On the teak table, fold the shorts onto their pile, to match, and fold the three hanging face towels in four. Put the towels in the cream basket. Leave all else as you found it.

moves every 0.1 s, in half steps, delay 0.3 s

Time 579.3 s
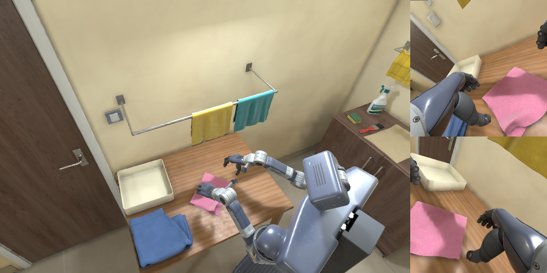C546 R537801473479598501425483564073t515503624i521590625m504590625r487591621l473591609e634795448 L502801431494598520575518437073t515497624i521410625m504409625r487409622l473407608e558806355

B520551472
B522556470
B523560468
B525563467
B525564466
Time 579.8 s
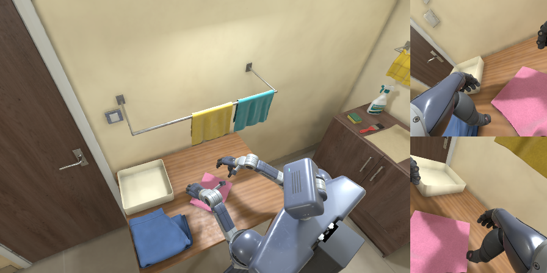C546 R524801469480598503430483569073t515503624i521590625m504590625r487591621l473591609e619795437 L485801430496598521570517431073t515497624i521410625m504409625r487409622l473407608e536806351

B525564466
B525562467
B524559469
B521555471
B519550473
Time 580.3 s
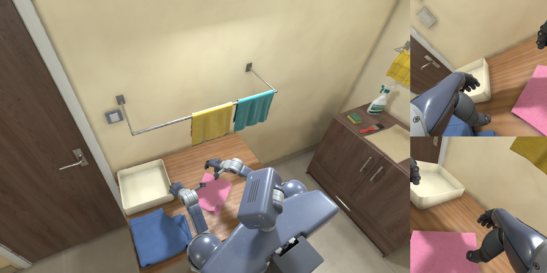C546 R505801466480598506439483578073t515503624i521590625m504590625r487591621l473591609e595795422 L461801433499598521561517422073t515497624i521410625m504409625r487409622l473407608e502806347

B517544477
B514537481
B511529485
B507520489
B504511494
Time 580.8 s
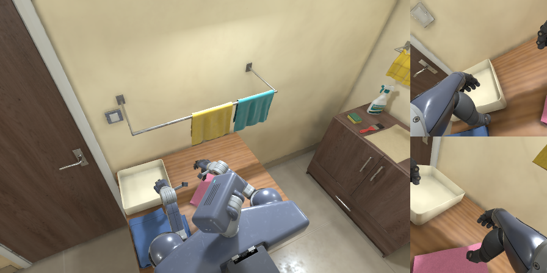C546 R488801466481598508448483584073t515503624i521590625m504590625r487591621l473591609e574795412 L441801437502598521552517416073t515497624i521410625m504409625r487409622l473407608e473806348

hold
hold
hold
L499500499
hold
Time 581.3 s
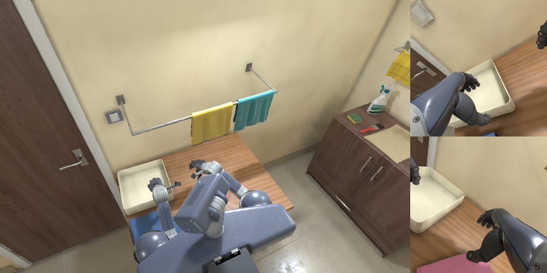C546 R483801466482598509451483586073t515503624i521590625m504590625r487591621l473591609e566796409 L435801439502598521549517415073t515497624i521410625m504409625r487409622l473407608e463806349

hold
hold
hold
R506500497500502500500 L506500500500502500500
R511502494 L510502504500506500500
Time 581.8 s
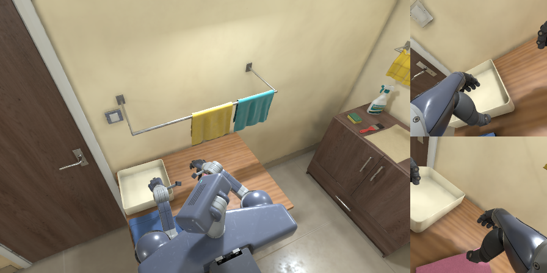C546 R483801466481598509451483585073t515503624i521590625m504590625r487591621l473591609e566795409 L435801439502598521549517415073t515497624i521410625m504409625r487409622l473407608e464806349

R518504490500506500500 L517506508500512500500
R527506487499510499500 L526508513499516499500
R538510483499512499500 L536512517497520500500
R546512480500514497500 L543514521497526500500
R548516479499516499500 L549514524497528500500
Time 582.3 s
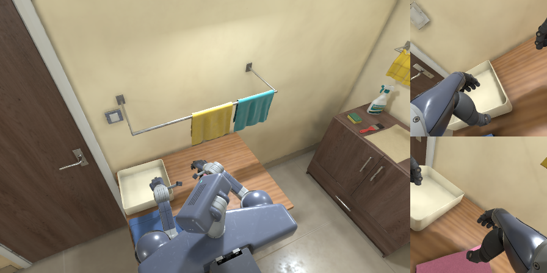C546 R485802465482598509453483587073t515503624i521590625m504590625r487591621l473591609e567797407 L437802440503598521545517412073t515497624i521410625m504409625r487409622l473407608e464806349

R546518480497516497500 L547516526499528499500
R545518482497516497500 L547518523499530499500
R542518482497516497500 L546520521497530500500
R538520481499516499500e487518444 L546520521499528501500
R536522482499516499500e480516440 L547520523500528500500
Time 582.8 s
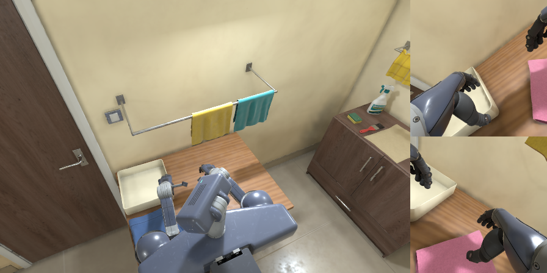C546 R497806461484598510465485593073t515503624i521590625m504590625r487591621l473591609e568803394 L449806446508598517523514404073t515497624i521410625m504409625r487409622l473407608e464805352

R536522482497516497500 L549520521499530499500
R533522482496518499500 L546520521497530500500
R531522482497518500500 L546520519497530500500
R529524484497518500500 L549520518497530500500
R529524484497520500500 L549520518499532501500
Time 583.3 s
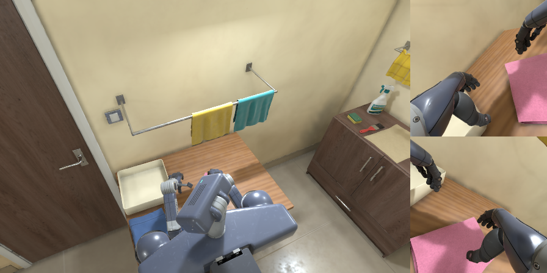C546 R508811456487599510479488597073t515503624i521590625m504590625r487591621l473591609e562808377 L462812453511599512496512401073t515497624i521410625m504409625r487409622l473407608e465803355

R528526482497520497500 L549518518499532501500
R525528482497518497500 L549520516497532500500
R525530485496518499500 L547524514499532499500e509484525
R524532487497518500500 L548526513500530500500
R519534488497516500500 L547528511499526501500
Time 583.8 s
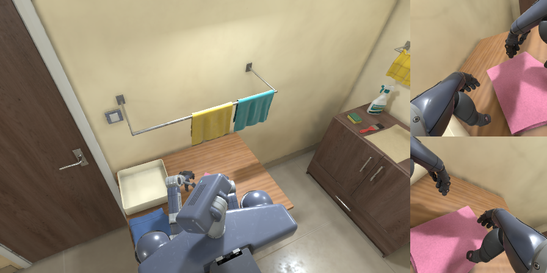C546 R516818452488599509497491600073t515503624i521590625m504590625r487591621l473591609e539808356 L476818458513599505467509406073t515497624i521410625m504409625r487409622l473407608e466800362

R515536490497514500500 L541532512499524501500
R513536493497512500500 L537536510497520500500
R508534497497510500500e480490486 L529538508497516500500
R506530497500508500500e483492492 L521536504499510501500
R503520497500504500500e491496495 L513528501500506500500
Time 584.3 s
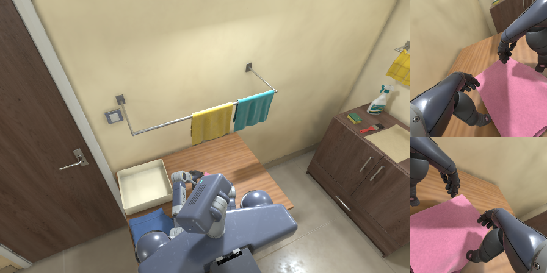C546 R522827449490599507513494599073t515503624i521590625m504590625r487591621l473591609e528803346 L488825462512599499442507418073t515497624i521410625m504409625r487409622l473407608e467796369

R500514497 L507522498
R501514499 L503518500
R500518497 L500518497
R500516497 L500516497
R500514497 L500514497
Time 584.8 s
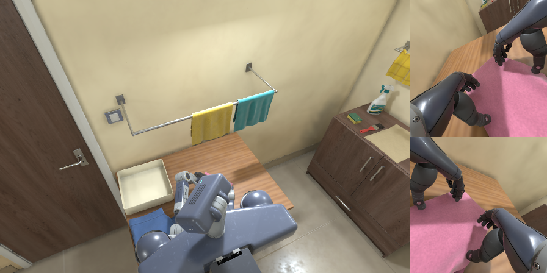C546 R524834449490599507518495598073t515503624i521590625m504590625r487591621l473591609e525801343 L493834464512599496435505424073t515497624i521410625m504409625r487409622l473407608e468794371

R500512497 L500512497
R499510499 L499510499
hold
L500506497
hold
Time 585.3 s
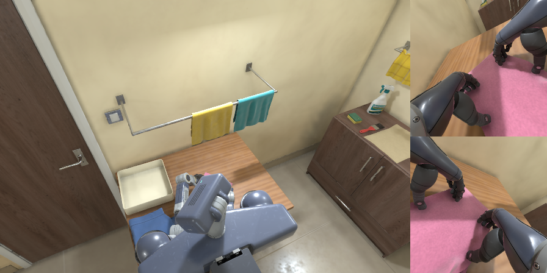C546 R524839449490599507518495598073t515503624i521590625m504591625r487591621l473591609e525801342 L494839464512599496435505424073t515497624i521410625m504409625r487409622l473407608e467794371

hold
Rt500506500i500494500m500495500r500495500l500495501 Lt500494500i500505500m500505500r500505500l500508501
Rl500495501
Ri500494500m500495500r500495500l500497500 Li500505500m500505500r500505500l500507501
R501506499t500506500i500495500m500495500r500495500 Lt500494500i500505500m500505500r500505500l500505500
Rt500506500i500495500m500495500r500495500l499503498 Lt500494500i500505500m500505500r500505500l500505500
